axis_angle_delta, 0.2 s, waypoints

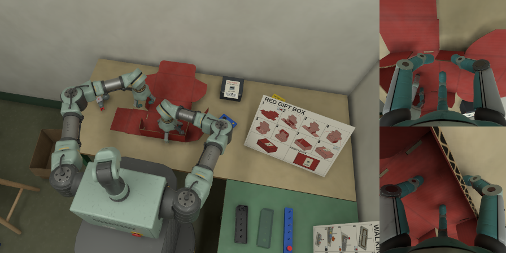R 485 -27 776, 2 1 -100, -53 85 0, 85, tips 0 -50 147, 44 25 147, -44 26 146. L 593 128 863, 14 1 -99, 83 54 12, 40, tips 0 28 147, 25 -14 146, -24 -15 147. Base. Camera -200 -277 2163, 47 10 -88, 21 -98 0

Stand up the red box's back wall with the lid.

right position: -0.1 0.0 -1.3; rotation: -0.26 0.96 0.08 1.3; gripper: 9.2; thumb: 0.0 -0.2 0.1; index: -0.1 0.0 0.1; middle: -0.8 0.4 0.1
left position: -2.5 3.6 2.2; rotation: -0.01 0.95 0.32 0.3; gripper: 4.1; index: 0.0 0.0 0.0; middle: -0.1 0.0 -0.1
base: 0.0 0.0 0.0
